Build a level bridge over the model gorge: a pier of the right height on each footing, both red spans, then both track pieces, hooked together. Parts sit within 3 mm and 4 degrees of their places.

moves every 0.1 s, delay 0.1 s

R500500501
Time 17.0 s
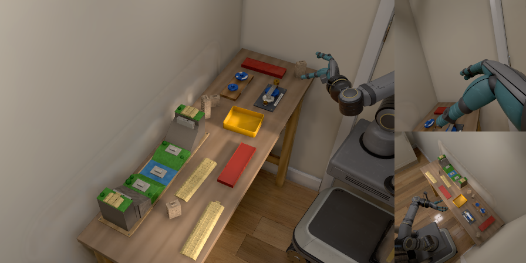C545 R590695517436537567558466574081t513490603i518589604m503590605e678677494

B501504500
B503513500
B506526500
B509539500
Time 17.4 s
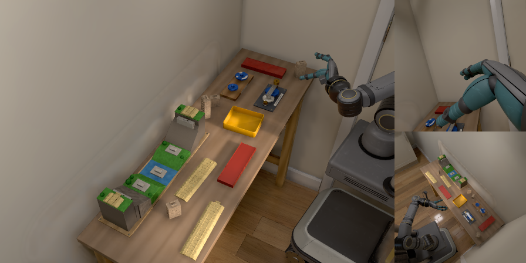C545 R588695515436537567558467574081t513490603i518589604m503590605e677677492

B512549500
R498500500 B514557500
B515561499
B515563499
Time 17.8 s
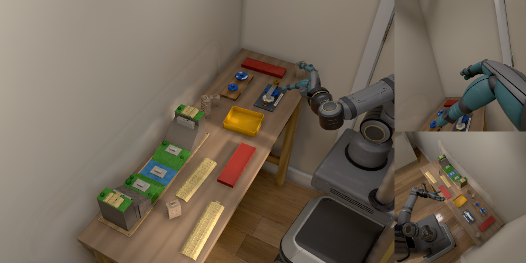C545 R570695501436537567558466574081t513490603i518589604m503590605e661677480

B514561500
B513556500
B511547500
B509537500
